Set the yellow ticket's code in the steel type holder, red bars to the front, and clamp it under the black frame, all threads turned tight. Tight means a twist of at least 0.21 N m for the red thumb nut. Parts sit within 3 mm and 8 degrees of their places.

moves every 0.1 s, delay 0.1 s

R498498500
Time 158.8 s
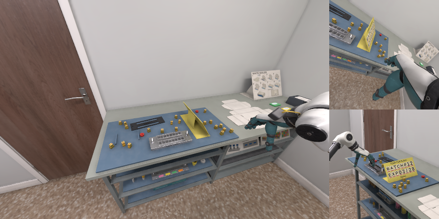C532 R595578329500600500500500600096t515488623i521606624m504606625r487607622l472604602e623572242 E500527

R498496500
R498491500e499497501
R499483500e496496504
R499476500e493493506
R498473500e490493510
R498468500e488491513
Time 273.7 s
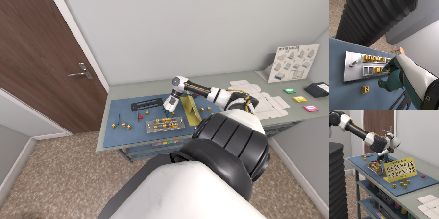C553 R506647358482598508448497415015t514526624i515568626m506543574r490540566l479540559e577581321 E454553

R484499521503544501500
R487500519503544501500
R491499514503539501500
R493499510503535501500
R494499507503532500500
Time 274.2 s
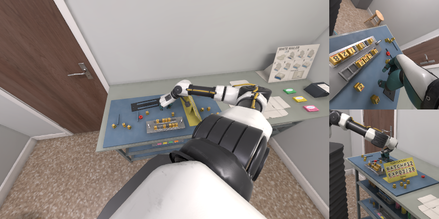C553 R500648368490597521407499463015t514526624i515568626m506544574r490540566l479540559e583572321 E454553

R496499505503532500500
R498498504503531500500
R500499503503534499500
R502499502502538499500
R505499500502542499500
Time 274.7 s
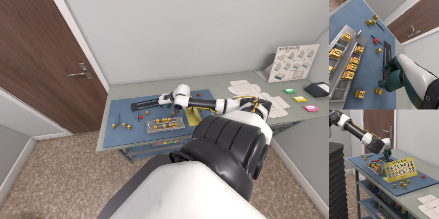C553 R499647372503596526401499515015t514526624i515568626m506544574r490540566l479540559e585583311 E454553

R509499498503543498500
R512499495502544497500
R515499492502543497500
R517499490501542497500
R520501488501540497500
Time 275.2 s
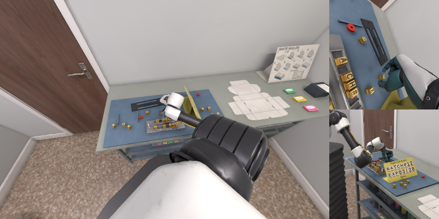C553 R505647371523595519439499579015t514526624i515567626m506544574r490540566l479540559e571609293 E454553

R519505489500534497500
R516511490500527497500
R511515492499518497500
R505513495499509498500
R502508498500504499500
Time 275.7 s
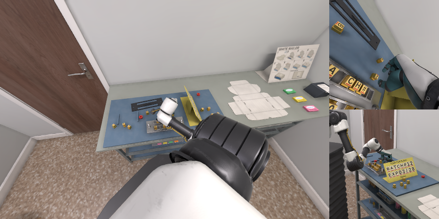C553 R514650366533594506484500599015t514526624i515567626m506544574r490540566l479540559e558620284 E454553

R500504499
hold
hold
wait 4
R499500501500499500500
R499502503
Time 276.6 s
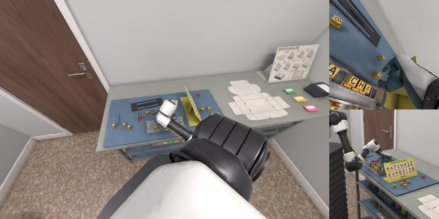C553 R515654365534594504489500599015t514526624i515567626m506544574r490540566l479540559e556620283 E454553

R499505503
R498508502t500505500i500494500
R498509500
R499507499t501505500i501494500
R499504499t501504500i501493500
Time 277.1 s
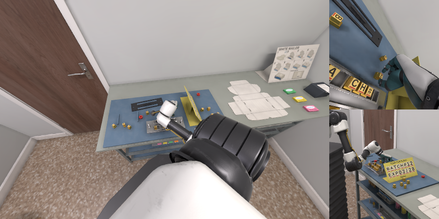C553 R515657366534594504489500599010t515529624i515563626m506544574r490540566l479540559e556621282 E454553

R499503500t501504500i501494500
R499501500t500502500i500497500
Rt500505499i500495498m500500499
Rt501510497i501491496m500500497r500500497l500500498
Rt501514496i502487495
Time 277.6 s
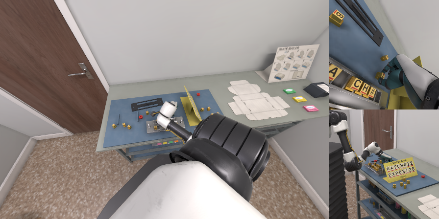C553 R515658367534594504489500599005t515531625i516559626m506544574r490540566l479540559e556621282 E454553

Rm500500497r500500497l501500497
R499498499t501514496i502486496m500500497r500500497
R499494500500499500500m500500497r500500497l501501498
R497488500500498500500m500500497r500500497l500500498
R494478504500493500500
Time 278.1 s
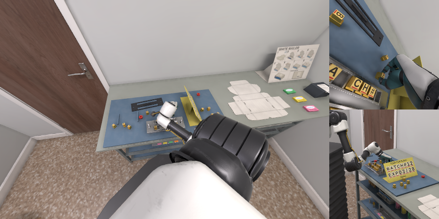C553 R515658366534594504488500599004t515532625i516558626m506544570r490540562l479540556e556621282 E454553

R489471507500486499500m500500497r500501497l500500498
R483469511500476500500
R479474513500468500500
R478483514500461500500i502487495m500500497r500501498l500501498
R478491514500458500500
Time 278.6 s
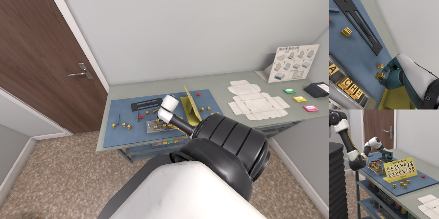C553 R509647371532594513461500592004t515532625i516558626m506544566r490541558l479540553e562616290 E454553

R481497511500456500500
R484498509500456501500m500501498r499501499l500501499
R487499505500456501500
R490499503500456501500
R494499501500459501500
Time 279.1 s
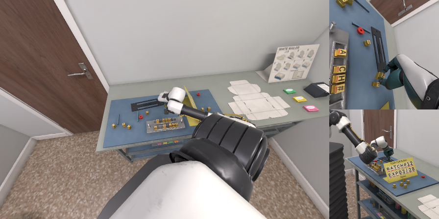C553 R500645377516594531410501544004t515532625i516558626m506545563r490542556l478542551e579597305 E454553

R497499499499463501500
R499499498499467500500
R501499496500468500500
R503498495500468500500
R505498492500467500500
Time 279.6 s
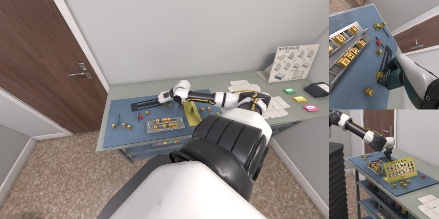C553 R498645376497594534401501490005t515532625i516558626m506545563r490542556l478542551e584575318 E454553

R506498489499464500500
R509498486499461501500
R512498483499458501500
R516498480500457500500
R519499476500455500500
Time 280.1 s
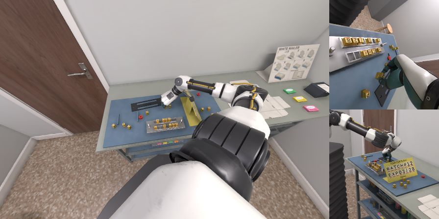C553 R502645371477594526427501431005t515532625i516558626m506545563r490542556l478542551e580574323 E454553

R522499473499455500500
R525499471499456499500
R526499471500460499500
R523499474500466499500
R519499479500474499500
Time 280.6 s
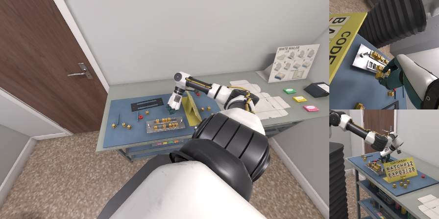C553 R512645358465594504490501401005t515532625i516558626m506545563r490542556l478542551e577580322 E454553

R512500486500484499500
R507502492500491499500
R502505496
R500506498
R499504499
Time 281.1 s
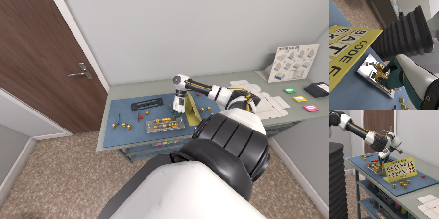C553 R518646352466594495516501401005t515532625i516558626m506545563r490542556l478542551e577580322 E454553

hold
Rt502514496
hold
hold
hold
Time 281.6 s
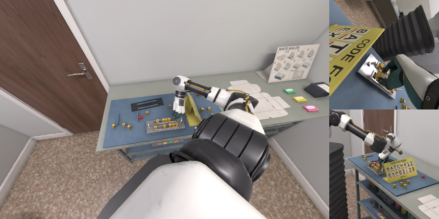C553 R518647352466594495516501401005t515532625i516558626m506545563r490542556l478542551e577582321 E454553

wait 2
R499501498499502499500
R498503498498504498500
R498505498
R499506499499502499500
R499506499500501500500
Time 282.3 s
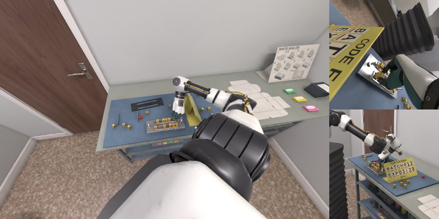C553 R517649352467594494513499401005t515532625i516558626m506545563r490542556l478542551e576584320 E454553

R499506499
R499505499
R500503499
hold
hold
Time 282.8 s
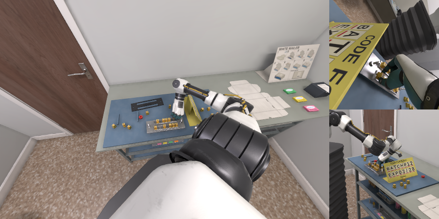C553 R517652352467594495512498401005t515532625i516558626m506545563r490542556l478542551e574588319 E454553

R499499499
hold
hold
R499500500
R499501499t502511497i502491497
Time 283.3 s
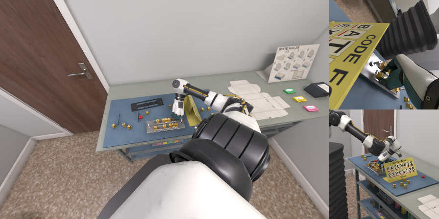C553 R517653352467594495512499401005t515532625i516558626m506545563r490542556l478542551e574588319 E454553

R499501499t501504499i501497499
R500500499t500499500i500501500
Rt500497500i499503500
Rt500495500i499504500
R499494499t500492499i499509499m500499505r500500503l501498502
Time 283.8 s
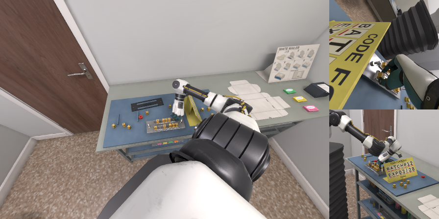C553 R518653352467594495512499401007t515531625i516560626m506545563r490542556l478542551e574589318 E454553

R498490499t500496500i499507500m500499504r500499504l500499503
R495484499500501500500t500499500i500504500m500500506r500498507l501498506
R490483498500504499500m500500503r500499504l500499504
R480486497500508498500m500498505r500501504
R469492496500511497500m500499505r500500502l500500502
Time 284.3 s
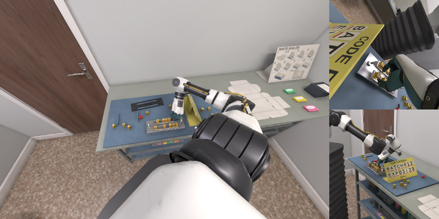C553 R516649352467594495510499401016t515525625i515568626m506545568r490541562l478540556e575585320 E454553

R455496494500515496500m500499504r500500502
R446498494500518495500
R440498493500520495500m500501502r500499501l501500501
R439498493500519495500r500499501l501500501
R438498493499517494500
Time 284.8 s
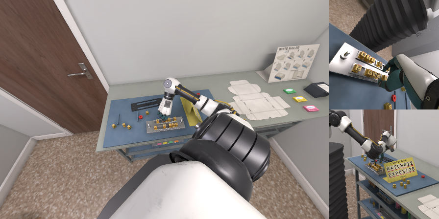C553 R496647350474596503485498401015t515526625i515568626m507543573r490541565l478540558e563599317 E454553

R438499493499516494500r500500501l500500501
R439499494499515495500
R439499493499514495500
R439498494498512495500
R439498493498511495500
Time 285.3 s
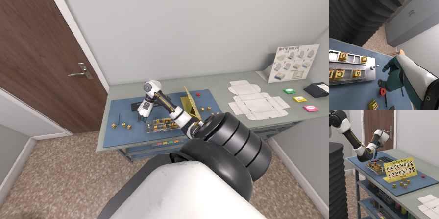C553 R467647347484599506459499409015t515526625i515568626m507544574r490540566l478539559e531615309 E454553

R439498494498509495500
R440498493498508495500
R439498494498507495500
R440498493498506495500
R443498494498504496500
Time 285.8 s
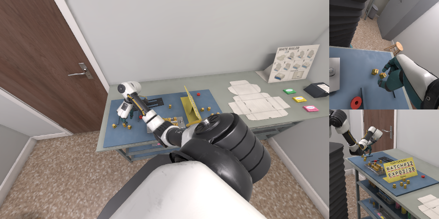C553 R438647344493600503446499416015t515526625i515568626m507544575r490540566l478539559e498613304 E454553

R449500494499502497500
R458507495499501497500
R470513496499501498500
R482514497
R492510498
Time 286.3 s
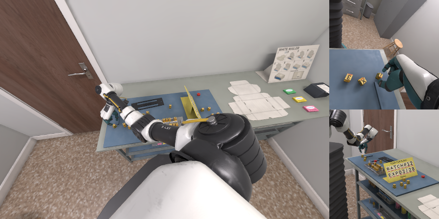C553 R416650342500600500442500418015t515526625i515568626m507544575r490540566l478539560e478599305 E454553

R498505498
hold
hold
R500499499
hold
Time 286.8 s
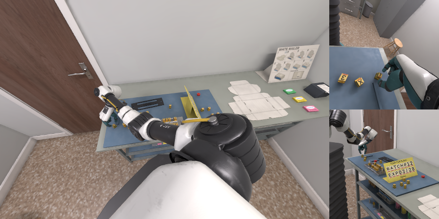C553 R414653342500600500442500418015t515526625i515568626m507544575r490540566l478539560e477597305 E454553

hold
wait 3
R501498498
R502498497
hold
hold
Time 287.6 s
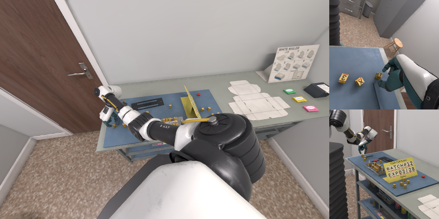C553 R414654342500600500442500418015t515526625i515568626m507544575r490540566l478539560e477597305 E454553

R499498499
hold
hold
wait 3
R500500497
R499502496500499499500
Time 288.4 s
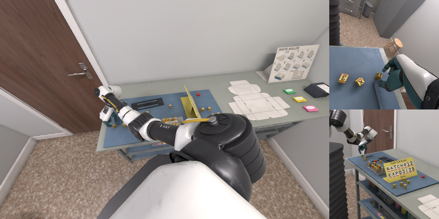C553 R414654342500600500442500418015t515526625i515568626m507544575r490540566l478539560e477597305 E454553

R499505496
R499506497t500506500i500493500
R500508498
R500507498i500493500
R500505499t500505500i501493500
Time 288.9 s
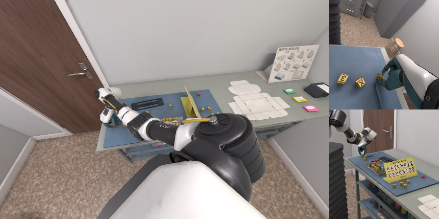C553 R414657341501600500443500418007t515531625i515562626m507544575r490540566l478539560e476597305 E454553

Rt500505500i501493500
R500500499t500502499i501496498
Rt500507497i501491496m500500498r500500498l501500499
Rt501512496i502487495m500500497r500500497l501500497
Rt501514496
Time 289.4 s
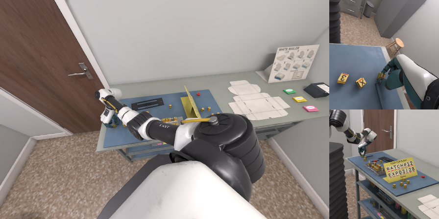C553 R414659341501600500443500418005t515532624i516559625m507544574r490540565l479539559e476596306 E454553

Ri502487496m500500497r500500497
R500497499m500500497r500500497l500500498
R501493499i502487495m500500497l500500498
R503487500500502500500m500500497r500500497l500501498
R508476502500508500500
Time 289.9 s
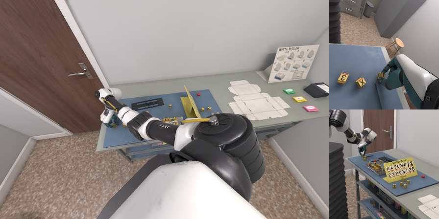C553 R414657341501600500443500418004t515533624i516558626m507544569r490540561l479540555e476596305 E454553

R516467505500515500500m500500497r500501497l500501498
R526465510500524500500
R533468513500530500500t502513496m500500497r500501497l500501498
R539476516500536500500
R543484518500541500500m500500497r500501498l500501498
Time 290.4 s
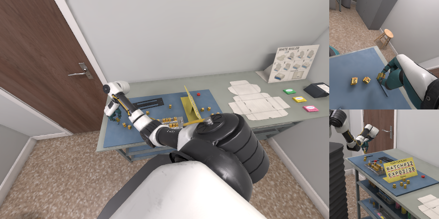C553 R424644346500600500418500442004t515533624i516558625m507545565r490541557l478541552e488608302 E454553

R547492520500545499500
R548496520500546499500
R547498520500546500500m500501499r500502500
R547499519500546500500
R547499520500547500500
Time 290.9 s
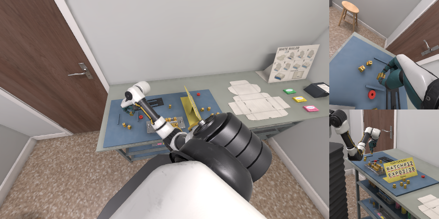C553 R446641356500600500401500512004t515532624i516558625m507545563r490543556l478542551e513620298 E454553

R547498520500546500500
R547498521500546500500
R547499520500546500500
R547499520500546499500
R546499521500546499500
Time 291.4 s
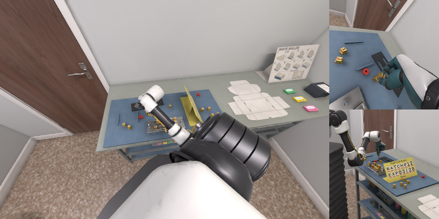C553 R469641366499600499437500578004t515532624i516558625m507546562r490543556l478542551e532623293 E454553

R542499519500542499500
R538500517500537499500
R528500512500528499500
R518499508500519499500
R509499503500510499500
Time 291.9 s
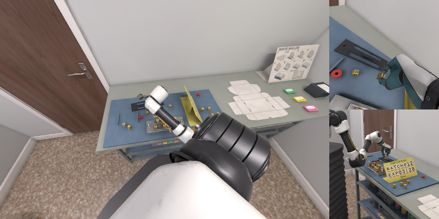C553 R487641374499600500492500600004t515532624i516558625m507546562r490543556l478542551e539622293 E454553

R503499501
hold
hold
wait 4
R498499499
hold
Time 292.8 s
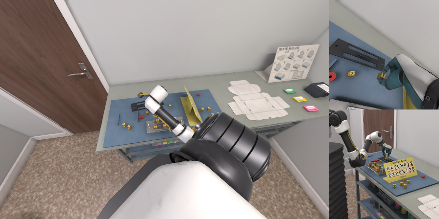C553 R488641375500600500497500600004t515532624i516558625m507546562r490543556l478542551e539622294 E454553

hold
hold
B498500501
B488501506
B473502515
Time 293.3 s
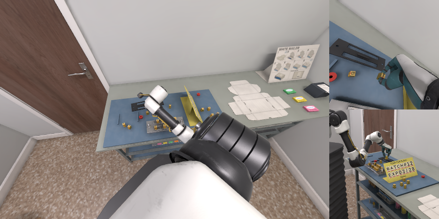C553 R488641375500600500497500600004t515532624i516558625m507546562r490543556l478542551e539622294 E454553

B458503524
B448503530
B444503531
B447503530
B457502524
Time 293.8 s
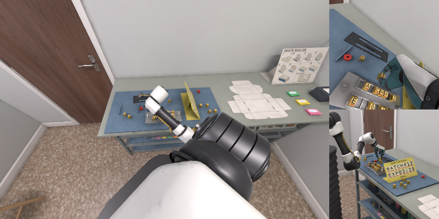C553 R489641375500600500497500600004t515532624i516558625m507546562r490543556l478542551e538622296 E454553

B474501515
hold
hold
hold
hold
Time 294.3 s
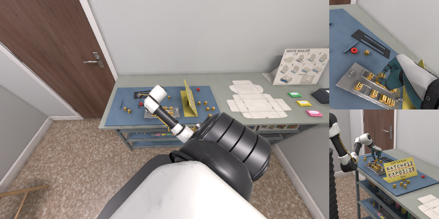C553 R487642376500600500497500600004t515532624i516558625m507546562r490544556l478542551e537622294 E454553

hold
hold
hold
hold
hold
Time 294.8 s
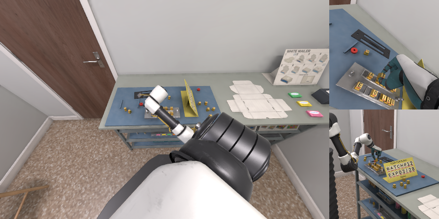C553 R488641375500600500497500600004t515532624i516558625m507546562r490544556l478542551e538622294 E454553

R498502500
R498505500
R499510499
R499513499500500499500
R499512499
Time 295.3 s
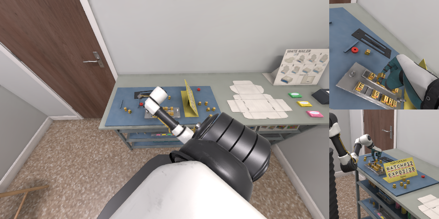C553 R488644375500600500497500600004t515532624i516558625m507546562r490544556l478542551e538622293 E454553

R499508499
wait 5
R499499499
hold
hold
Rt503513496i502488496
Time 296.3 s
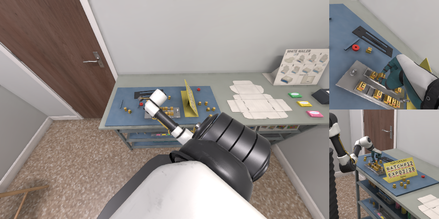C553 R488648375500600500497500600004t515532624i516558625m507546562r490544556l478542551e538623291 E454553

hold
R500499499
R500501499500502501500
R499503498
R499505498
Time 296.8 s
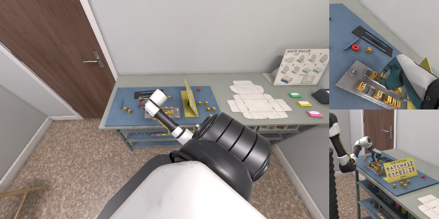C553 R488648375500600500498500600004t517533624i516558626m507546562r490543556l478542551e538623291 E454553

R499506499
R500506499
R499505499t500513496
R499504499
R499504499
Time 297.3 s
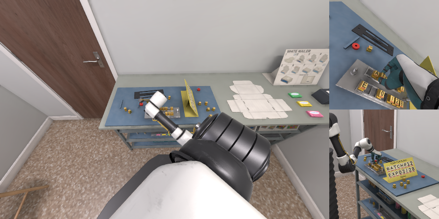C553 R488651375499600500499500600004t516533624i516559626m507546562r490543556l478542551e538623290 E454553

hold
hold
hold
R499500499
R499497499
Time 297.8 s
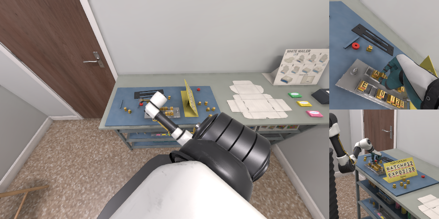C553 R488651375499600500499500600004t515533624i516559626m507546562r490544556l478542551e538623290 E454553

R499495499
R498493499
R499493499
hold
hold
